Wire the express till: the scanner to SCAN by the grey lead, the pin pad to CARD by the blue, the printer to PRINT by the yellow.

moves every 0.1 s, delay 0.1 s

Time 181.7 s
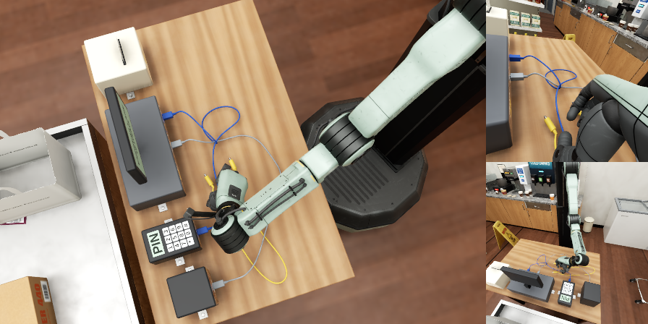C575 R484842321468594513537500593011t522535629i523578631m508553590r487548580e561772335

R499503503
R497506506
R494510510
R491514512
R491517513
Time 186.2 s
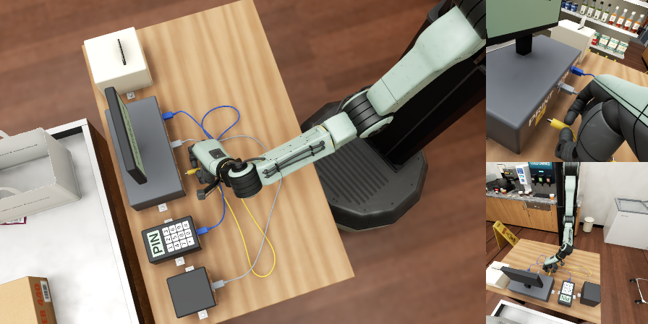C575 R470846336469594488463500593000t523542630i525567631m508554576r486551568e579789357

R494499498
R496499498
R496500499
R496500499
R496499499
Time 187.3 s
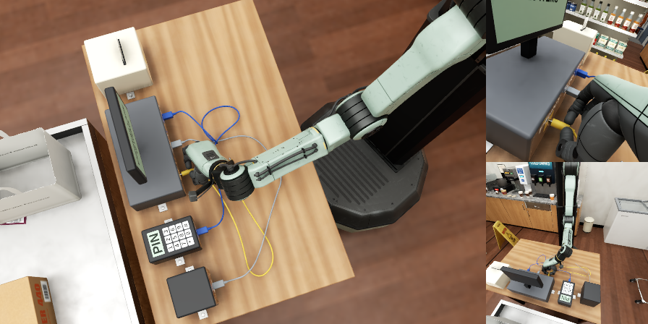C575 R466846335469594488465500594000t522543629i525567631m508554576r486551568e574787354

R498499498i505476482r500501499
R497499497
R495499496
R493499495
R491498494
R490498493
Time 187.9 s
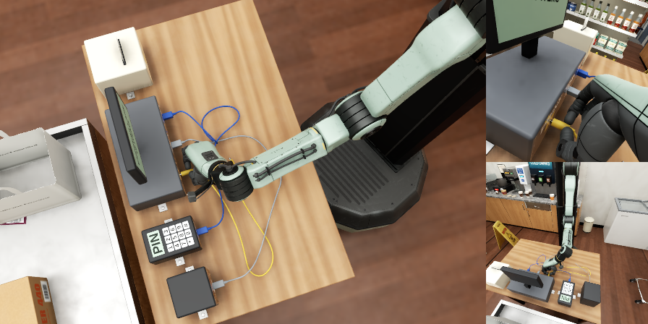C575 R466846335469594489465500594000t522543629i525567631m508554576r486552567e573786354

R490498493
R490498492
R489498492
R489498492
R489498492
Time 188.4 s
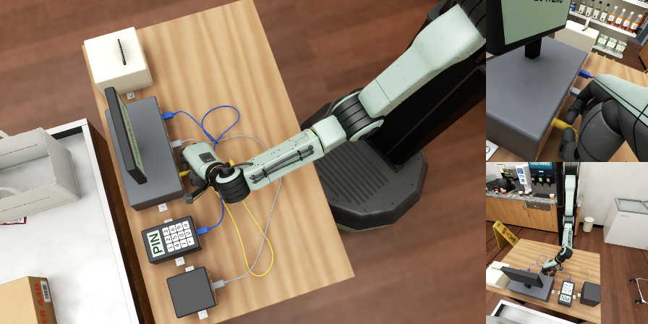C575 R464847334469595489465500594000t519543628i525568632m508554576r486552567e571785353

hold
hold
R493498495t505519489i504480487
R497498498t502507497i501493496
R499498500t500499500i500500499
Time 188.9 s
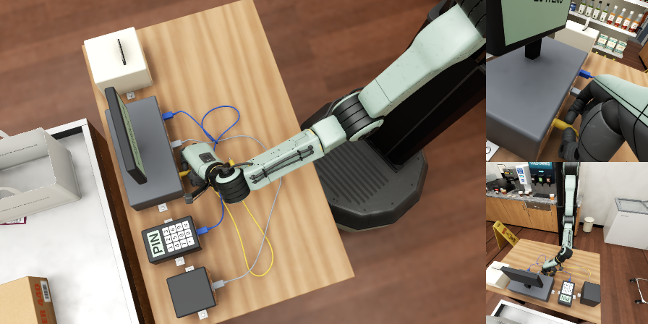C575 R464846334469594489465500594000t519543628i525568632m508554576r486552567e571785353

R501498502i500501500
R502499502t500499500i500501500
Rt500499500i500501500
R501500501500500499500t500497500i500503500
Rt501493500i499507499m500499504r500498504
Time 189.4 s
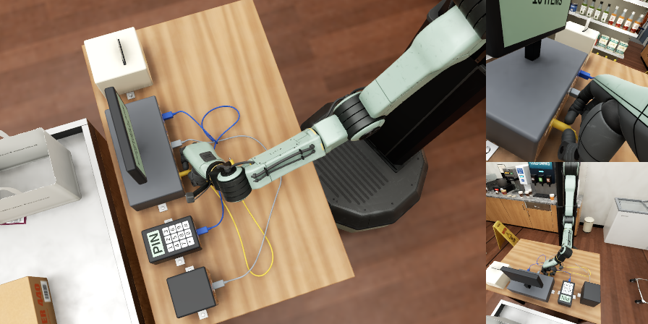C575 R464846334469594488464500593001t519541629i524569632m508554576r486552567e573786354

Rt503490500i499509499m500499508r500497507
Rt503494500m500498509r500497508
Rt502499500i500503500m500500507r500499507
R501498500m500500505r500499505
R502495501r500500504
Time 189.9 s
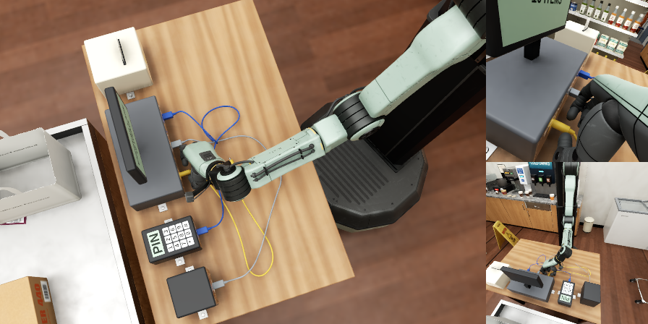C575 R465846335469594488465500593013t522534629i523578631m508552586r487549577e573786354

R507490502m500500502
R512486503500501501500
R520486504499506502500
R526487504499512502500
R532493502498519504500
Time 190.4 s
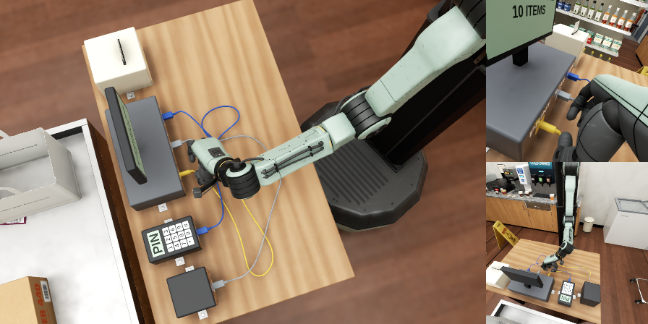C575 R471840336467594489471501596012t522534628i524578631m508552589r487549580e578789356

R535500500497525506500
R537506499497530506500
R537509498497532506500
R533511498497529506500
R528511499497525505500
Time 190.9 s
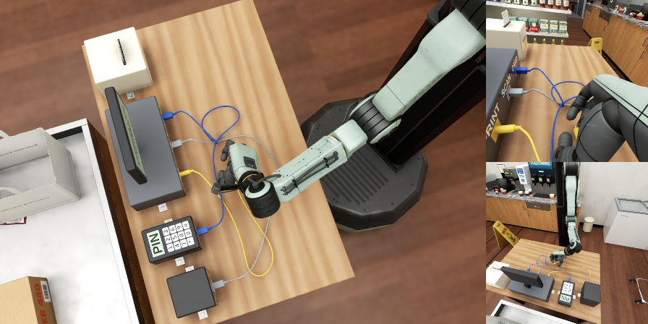C575 R490841336454589504520506598012t522534628i524578631m508552589r487549580e584790353

R520508499498519503500
R513505499499513502500
R506503499
hold
R500500500500501499500
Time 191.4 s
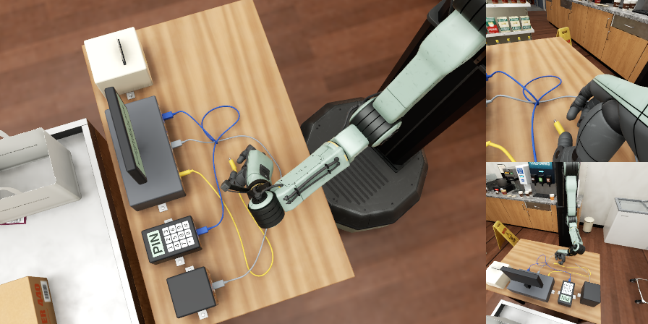C575 R498844336451586514543510590012t522534628i524578631m508552589r487549580e584790351

hold
hold
R499504503501501499500
R497508506502503497500
R495514508503505495500
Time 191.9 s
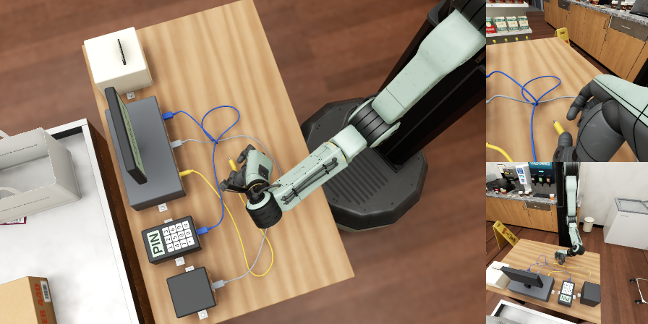C575 R498845337453587516545508589012t522534628i524578631m508552589r487549580e582789351

R493518510504506495500
R495519508503504496500
R498518504502502497500t501501500i500498500
R500513502t500505500i500495500
R500508501i500495500
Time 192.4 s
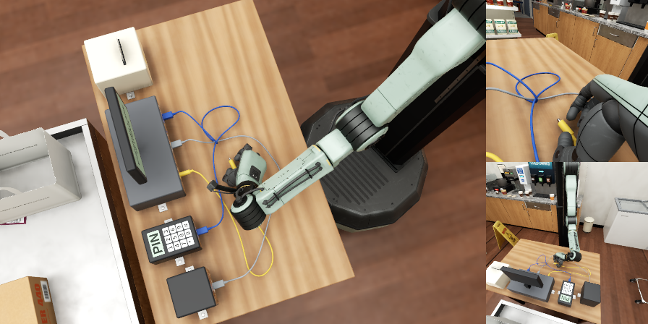C575 R496855341461589524552500585011t522535628i524577631m508552589r487549580e574785347

Ri501495500
R500501500t500499500i501495500
Rt500496500i500495500
Ri500494500
Ri500494499
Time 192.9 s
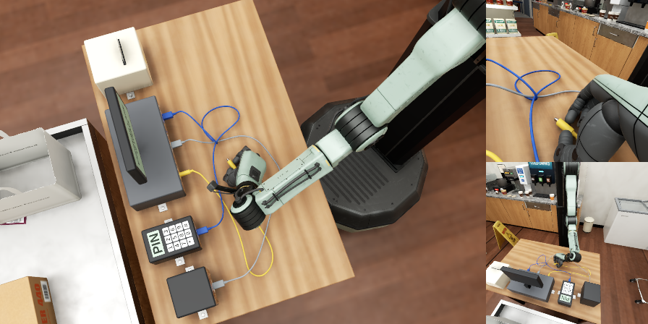C575 R496856341461589524552500585006t522536628i524570631m508552589r487549580e573784346

Ri501494499
Rt500502500i500498499
Rt501506498i501497497m500500498r500500497
Rt501509497i501494496m500500496r500500496
Rt501505498i501496498
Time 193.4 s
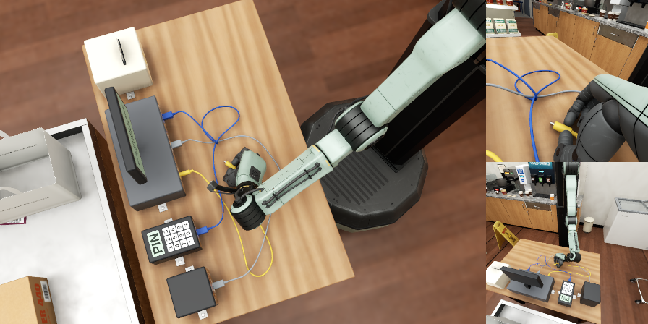C575 R496856341461589524552500585002t522538628i525564630m508552588r487549578e573784346

Rt500505499i501494498m500500496r500500497
R500499500t500507498i501492496m500500496r500500497
R500497500t501513495i503487493m500500496r500500497
R499494501t502518492i504483489m500500496r500501497
R496488504500499500500t502516492i504485489m500500496r500501497
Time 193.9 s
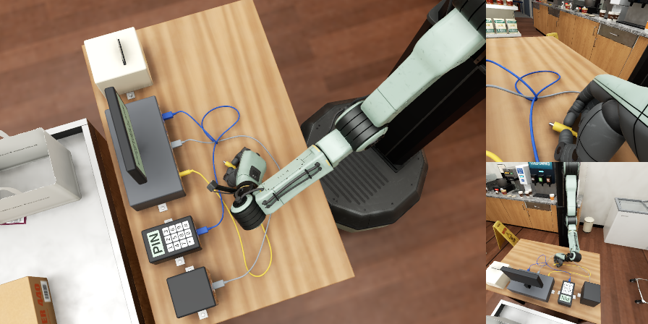C575 R496855341461589524552500585001t522539629i525564631m508553581r487549573e573784347

R492484509500497500500t501514494i503486492m500500496r500501497
R486481517500494500500t501513494i503487492r500501497
R480480525500491500500m500501498r500501497
R474480533500488500500t501514494i503486491r500501498
R469482539501486501500t502517492i504483489m500501499r500501499
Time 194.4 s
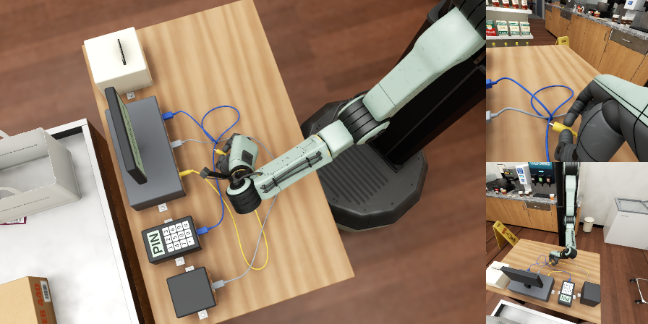C575 R488846350459589519542500591001t522539629i525564632m508553576r486551568e576787352

R468484542501486501500t502519491i504481487
R469487543500486501500t503522489i505479485
R469489545500485501500t503524486i506477482
R470491547501485501500t503526485i506475480
R471493548501486501500
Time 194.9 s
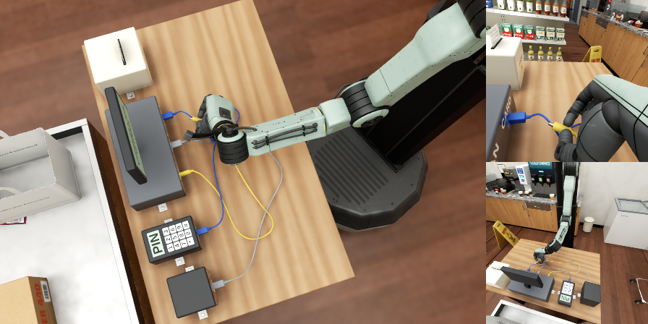C575 R471838374456590507516501599001t522539629i525564632m508554576r486551567e578790363

R473496548500486501500
R474499549500486501500
R476501551500486502500
R477503552500487502500
R479505552500487501500
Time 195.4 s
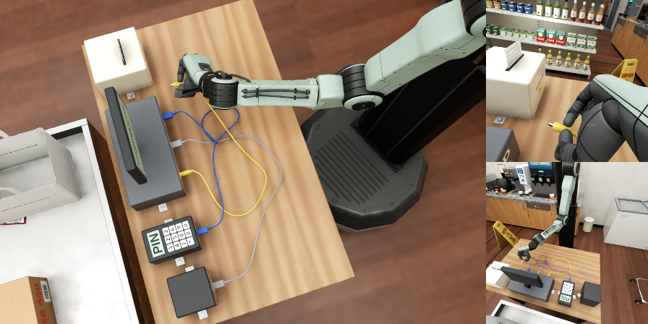C575 R458837401455589494489501599001t522539629i525564632m508554576r486551567e577791374

R481506550501487501500
R483509548501488501500
R484511540500490501500
R484512530500493501500
R486512517500496501500
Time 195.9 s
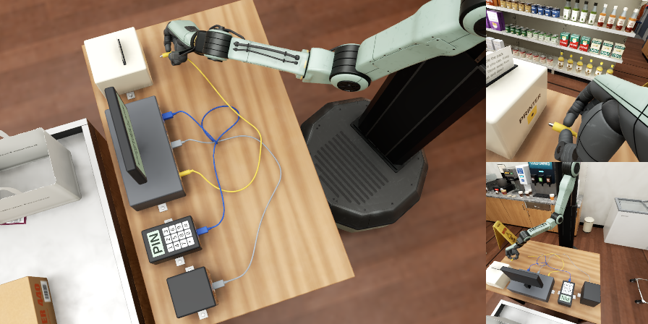C575 R448841425457589485468500595001t522539629i525564632m508554576r486551567e571787386

R489511507500498501500
R492508500500499500500
R495505498
R497502499t503525486i506476481
Rt502521488i505480484m500501499r500501499
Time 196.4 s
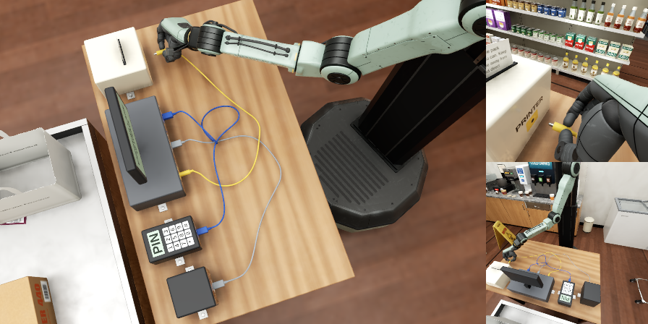C575 R444846428458589484464500593001t522539629i525564632m508554576r486551567e565784389

Rt501517492i504483488m500501497r500501498
Rt501513494i503486491m500501498
Rm499500500
Ri503486490m500499501r500500501
R500500499
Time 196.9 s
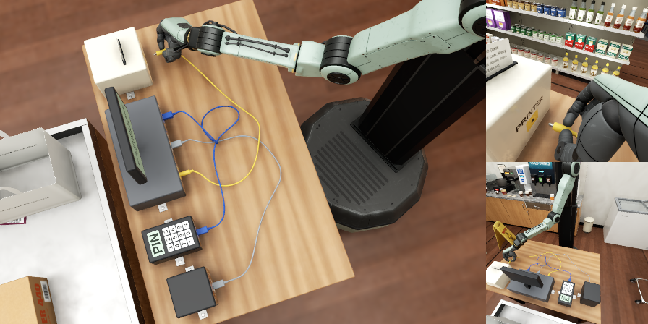C575 R444846428458589484465500594001t522539629i525564632m508555574r486552566e565784389

hold
hold
hold
R497500497501502498500
R494499495502505495500
R492499494502506493500t501514493i503485489m500500501r500499501
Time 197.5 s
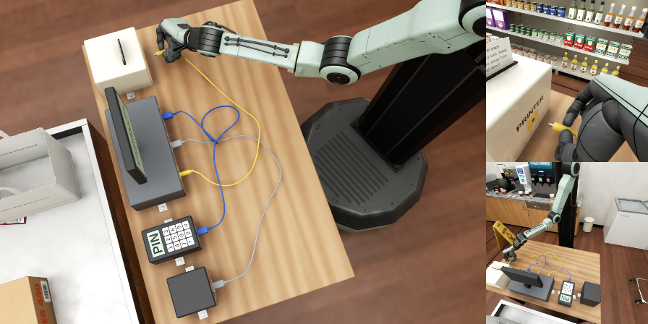C575 R443846428458590485466500594001t522539629i525564632m508554574r486552567e564783389

R493499494502506493500
R493499495502504496500t501513494i503486490
R494499496501502498500
R495499497500501498500
R495499498
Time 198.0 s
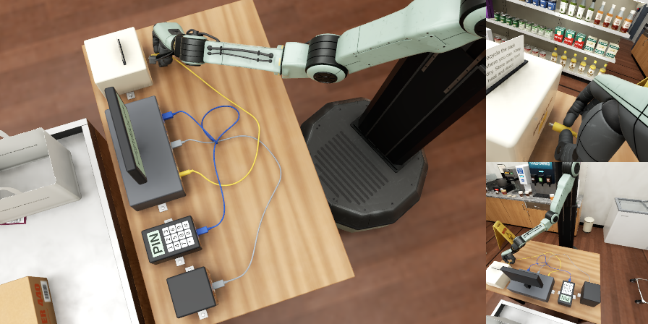C575 R440846425466594491474500597001t522539629i525564632m508554575r486551568e554777387

R496500499
R496500499
R496499499
R497500498
R496500498t502515493i504484489
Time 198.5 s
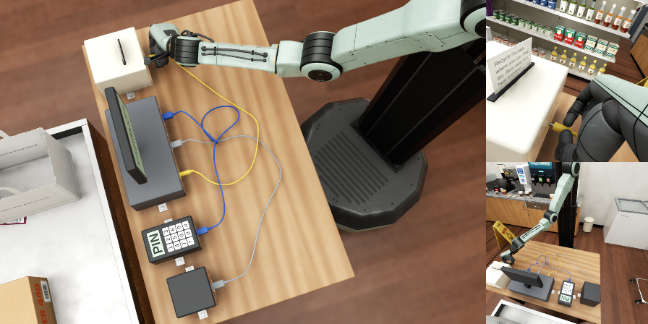C575 R437846425467594491474500597001t522539629i525564632m508554575r486551568e551774387

Rt502518491i504482487
Rt502520489i505480484
R497499498t503523488i506478483
Rt503525486i506476480
Rt503526485i506475479
